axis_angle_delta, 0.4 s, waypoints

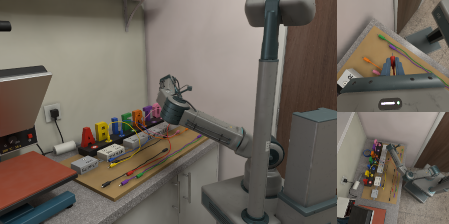R 547 92 131, -14 -44 -89, -95 31 0, 12. Base. Camera -652 690 568, 89 -36 -29, -38 -92 -2

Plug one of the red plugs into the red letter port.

position: -2.8 10.0 2.2; rotation: 0.49 -0.28 -0.83 28.5; gripper: 0.0
base: 0.0 0.0 0.0
